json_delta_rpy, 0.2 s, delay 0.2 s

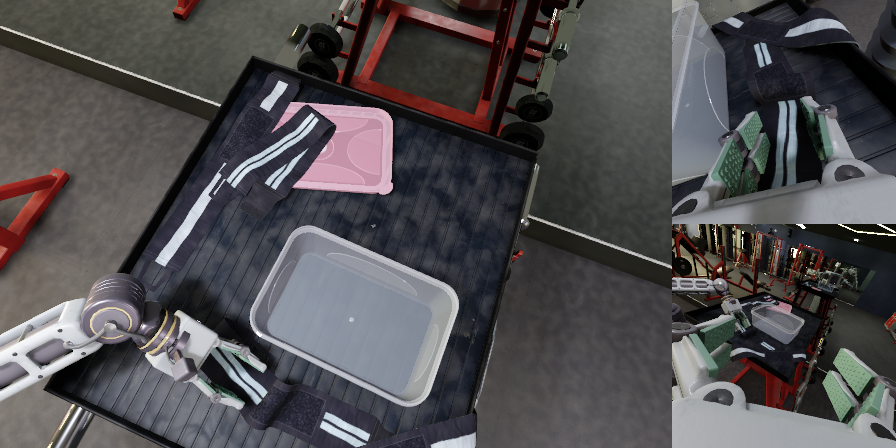R 303 -63 1534, 35 89 -29, 92 -38 -4, 112. L 283 434 1219, 45 -59 -67, -80 -60 0, 51. Camera 402 356 1956, 17 34 -93, 92 -39 2

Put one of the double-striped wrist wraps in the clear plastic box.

{"right": {"position": {"x": 0.3, "y": 0.3, "z": 0.0}}, "left": {"position": {"x": 0.3, "y": 0.2, "z": 0.3}, "rotation": {"roll": 0.1, "pitch": -0.1, "yaw": 0.1}, "grip": 0.29}}
